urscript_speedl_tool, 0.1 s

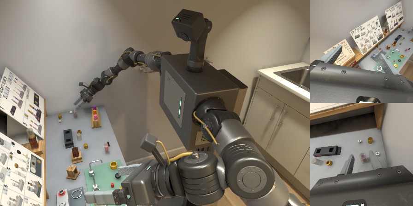R -516 879 1282, -69 60 -40, -50 1 87, 44. L -89 420 314, -88 42 23, 40 36 85, 110. Base. Camera 978, 2 55 84, 100 -3 0

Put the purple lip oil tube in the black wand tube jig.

speedl(in_tool([-0.004, 0.006, 0.010, 0.00, 0.00, 0.00]), a=5) # right
rq_move(152) # right
speedl(in_tool([0.000, 0.000, 0.000, 0.00, 0.00, 0.00]), a=5) # left
rq_move(0) # left
set_base([0.000, 0.000, 0.00])
